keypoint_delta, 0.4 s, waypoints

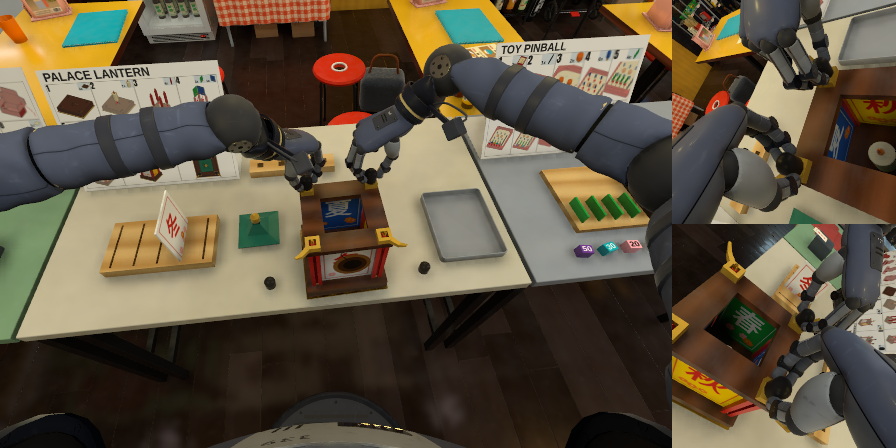R 70 475 439, 0 100 0, -99 0 -16, 17, tips 16 31 124, 23 64 125, 6 63 125, -10 42 56, -22 42 51. L -60 474 420, 0 100 0, -61 0 -80, 18, tips 14 -31 124, 24 -64 125, 7 -64 125, -10 -42 56, -21 -41 51. Base. Head 0 56. Camera 693, 0 83 56, 100 0 0

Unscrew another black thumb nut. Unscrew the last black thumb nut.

R499501499477499513526500488t500511497i499494499m500496499r500501499l500500500 L500500501527499509473499493t502489497i499506498m500505498r500499499l500499499 B500500500
